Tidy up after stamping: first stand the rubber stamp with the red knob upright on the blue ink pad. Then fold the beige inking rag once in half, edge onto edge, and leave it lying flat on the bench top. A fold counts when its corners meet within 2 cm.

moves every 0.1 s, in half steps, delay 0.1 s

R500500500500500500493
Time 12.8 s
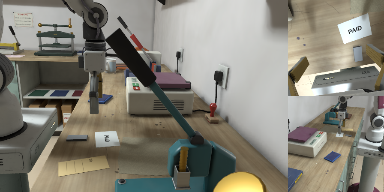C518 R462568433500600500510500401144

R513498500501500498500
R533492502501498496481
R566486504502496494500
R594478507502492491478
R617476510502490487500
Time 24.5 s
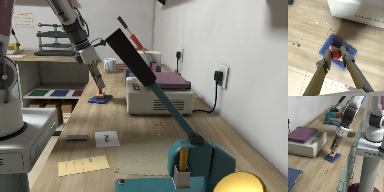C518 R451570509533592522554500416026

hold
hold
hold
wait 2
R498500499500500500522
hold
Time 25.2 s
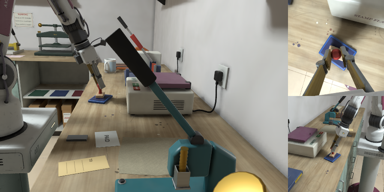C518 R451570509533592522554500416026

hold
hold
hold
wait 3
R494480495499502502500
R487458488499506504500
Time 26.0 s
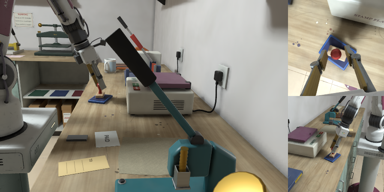C518 R451570508533592522554500416048

R478426476499508504500
R480410463498512506500
R506420438497514508500
R541448414496516509497
R571476398496516509500
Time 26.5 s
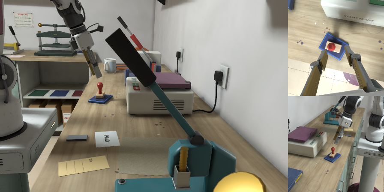C518 R449554500531593518548501412048

R581492394497514508495
R583500392497514508500
R581504388495516506500
R577508386495516506500
R571512381495516506497
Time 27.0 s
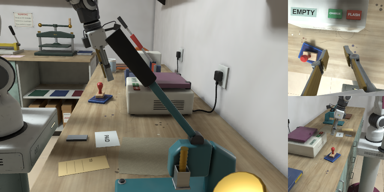C518 R466553477526596513537503407043

R565518379495516506500
R559524377495516506500
R551530374495516506500
R545532372495516506496
R541536371494516505500
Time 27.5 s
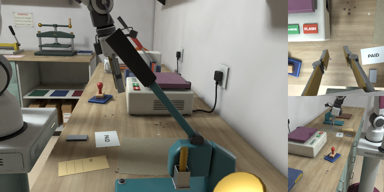C518 R479557450521597509526503404036

R538540371492516507500
R533550375494516508500
R530564385494516508500
R523580408495516506500
R518590436494514505500
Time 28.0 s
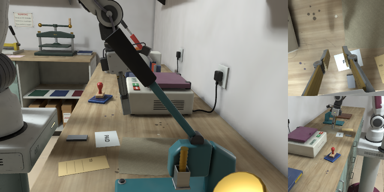C518 R487567423516599505515502401036

R507582463495510504500
R503564482496508502500
R500536493
hold
hold
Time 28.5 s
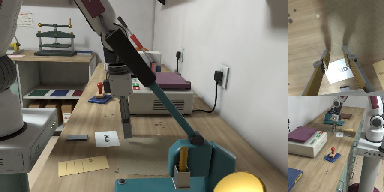C518 R489582417514599502508501400036

hold
hold
R499502504
R501506508
R502508511
R501510508
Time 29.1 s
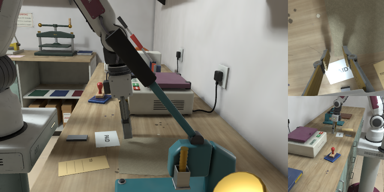C518 R489582417514599501508500400036

R499510504
R499512502
R500512500
R500510500
R500500500
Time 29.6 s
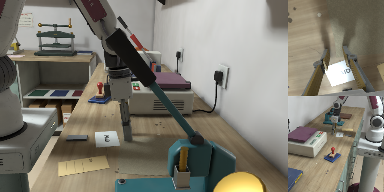C518 R489584418514599501508500400036

hold
hold
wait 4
R500504500
R500506500
hold
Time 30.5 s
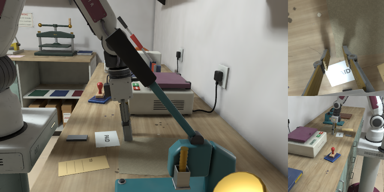C518 R489584418514599501508500400036

R500506500500498500488
R501506498
R501508496500500500476
hold
R501508496502500501465
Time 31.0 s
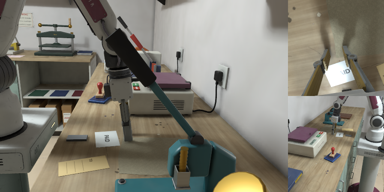C518 R489584418514599501508499400034

R501508496
R499506494
R499506494500500500500
hold
hold
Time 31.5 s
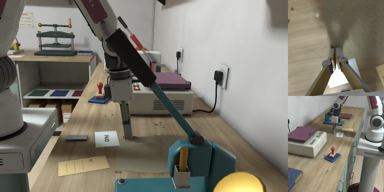C518 R489585417514599501509500400001

R498506499
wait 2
R499492492
R499476484497500500500
R500452473
R501432461496502499500
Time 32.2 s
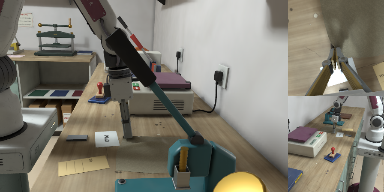C518 R489583415514599501509499400001

R500422446
R502420434496502499500
R500428423494500501500
R499438414494500501500
R499460404494500501500
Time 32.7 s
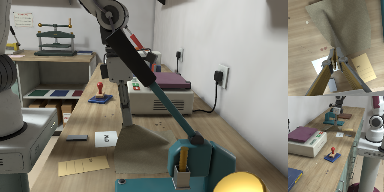C518 R489566402514599498508497400001

R501484401494502501500
R501522408493502500500
R501554421
R498576439493500500500
R498580456
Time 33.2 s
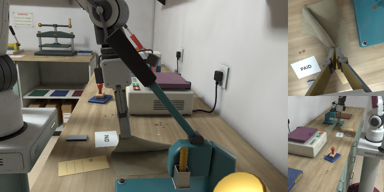C518 R489568382514599495507494400001

R500566473
R499550484496502499500
R500528493
hold
R500502500500500500500
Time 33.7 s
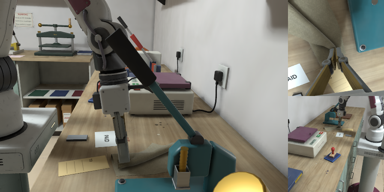C518 R489580377514599492507491401001

hold
R500500500
hold
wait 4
R495506494500492500500
R489514484500484500500
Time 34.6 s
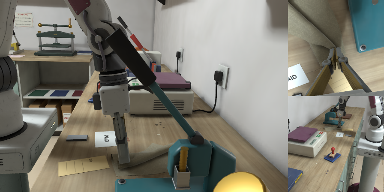C518 R489580377514599492507491401001

R485518479501478498500
R487518478501478498520
R491512486
hold
hold
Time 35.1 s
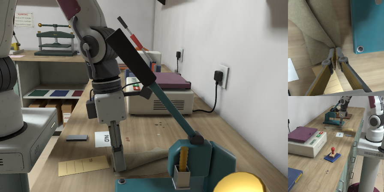C518 R487583374516599495519492402002

R500498500500498500500
R500486500500492500503
R502470501502486501508
R507450510502476501500
R515438524503468502500
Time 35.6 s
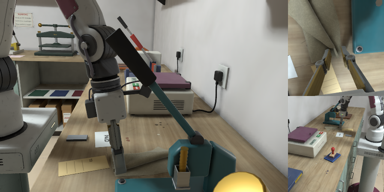C518 R486581373516599496524492403030

R528446546503460502500
R541466563503458502503
R548486576503456502500
R552494581505456504500
R552496581505456504500
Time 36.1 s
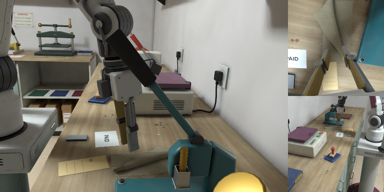C518 R492572382515599501548494412033

R552496581505456504500
R552498581504456501500
R550504580504456501503
R543522569504458501500
R534540555503462502500
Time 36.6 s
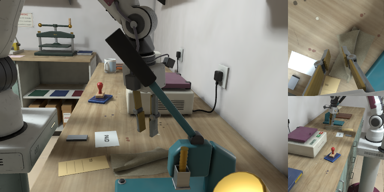C518 R504571402510599508577498436033

R522548534504470501500
R511542516504478501500
R502526504503488500500
hold
hold
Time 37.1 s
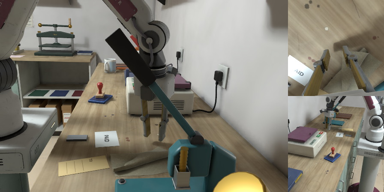C518 R509580409506599513589500454036

hold
R509504492500504500500
R518508483500510500500
R522514477500516500500
R520518480500516500500
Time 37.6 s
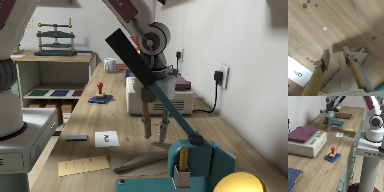C518 R510580408507599513588500453036

R514520485500514500500
R508520493498510499500
R502516497
R500512500
hold
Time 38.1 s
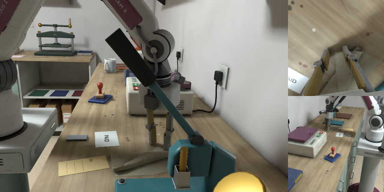C518 R513584405508599511583500444036

R499508502502500501488
R500508500
R501508498502500501476
R501508498
R501510498500500503466
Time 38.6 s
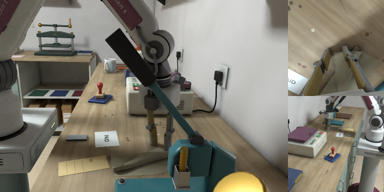C518 R514585405509599511583499444033

R501508498
R504506498
hold
hold
hold
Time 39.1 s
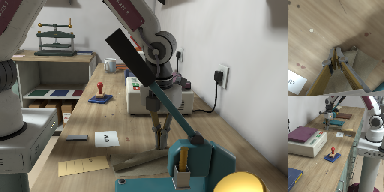C518 R514585404508599511583500444001

R502494497500506500500
R505480494501514498500
R511460486501526498500
R515444476500534500500
R526442462500540500500
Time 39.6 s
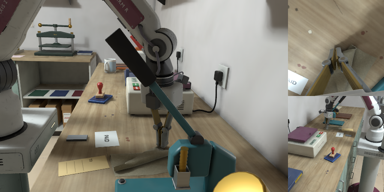C518 R515583404509599511580500440001

R534450451500542500500
R540466440500544500500
R543482435500544500500
R544506433500544500500
R544524438500542500500
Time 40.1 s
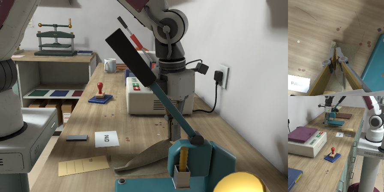C518 R522572392512599508555500416001

R535542449500542500500
R526552462498538499500
R515550476498532499500
R510540487498522499500
R505522494498514499500
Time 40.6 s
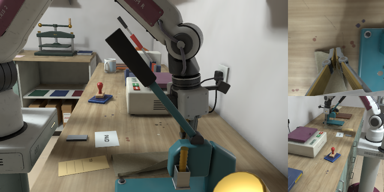C518 R530581382513599504527501404001

hold
R500502500
hold
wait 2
R500500500500500500520
hold
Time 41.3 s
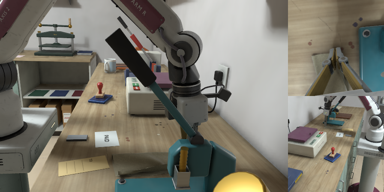C518 R530584381514599503521500402001

hold
hold
hold
hold
R500490500500500500507
R500472500
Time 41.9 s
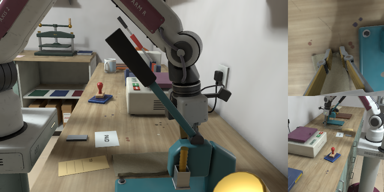C518 R530584381514599503521500402022

R492444501501500498515
R476420502
R446412505501500498530
R414428509501498498500
R389450512501498498540
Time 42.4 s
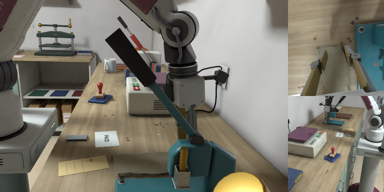C518 R526571381515599503521500402057

R379468512501500498526
R389476512501500498525
R411484509
R441490506
R470494503
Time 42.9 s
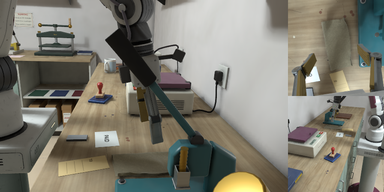C518 R504563384518598504522500402110

hold
hold
hold
R500502500
hold
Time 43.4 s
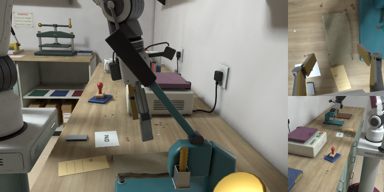C518 R499562384517598504522500402110

hold
hold
hold
hold
hold
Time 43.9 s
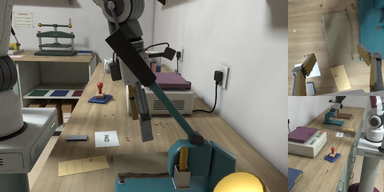C518 R499563384517598504522500402110

hold
hold
hold
hold
hold
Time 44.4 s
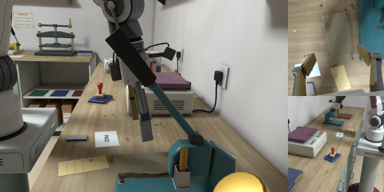C518 R499563384517598504522500402110

done
